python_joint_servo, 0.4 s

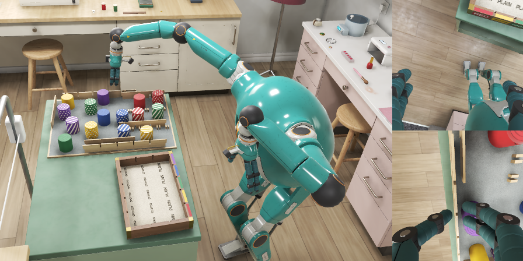R joints -37 129 26 48 -35 70 74, 500 -650 103, 15 3 -99, 25 96 7, 14, tips 0 -16 145, 12 15 146, -12 15 146. L joints 116 94 -47 130 -53 106 -18, 330 251 247, -1 -1 -100, 0 -100 1, 126, tips 0 75 145, 12 -74 147, -12 -74 147. Torso joints 380. Base. Camera 953 1077 1242, -37 -69 -63, -90 43 6
right.servo_j([-0.648, 2.246, 0.448, 0.845, -0.603, 1.217, 1.298])
right.gripper.move(0.014)
right.move_thumb(0.000, -0.016, 0.145)
right.move_index(0.012, 0.015, 0.146)
right.move_middle(-0.012, 0.015, 0.146)
left.servo_j([2.020, 1.640, -0.824, 2.273, -0.928, 1.857, -0.309])
left.gripper.move(0.126)
left.move_thumb(0.000, 0.075, 0.145)
left.move_index(0.012, -0.074, 0.147)
left.move_middle(-0.012, -0.074, 0.147)
torso.move(0.380)
base.move(0.000, 0.000, 0.000)

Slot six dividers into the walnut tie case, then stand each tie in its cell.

right.servo_j([-0.786, 2.262, 0.467, 0.873, -0.524, 1.100, 1.260])
